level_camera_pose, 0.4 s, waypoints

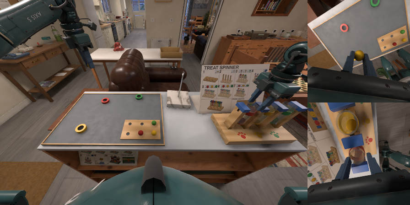R 446 304 326, 0 100 0, 2 0 -100, 42. L -292 187 463, 2 100 2, 77 0 -64, 23. Base. Camera 1350, 0 67 74, 100 0 0
R612576331500600500502500400042 L427547366502600502577500436023 B500500500

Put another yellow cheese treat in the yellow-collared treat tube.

R611576331500600500502500400042 L427547366502600502577500436000
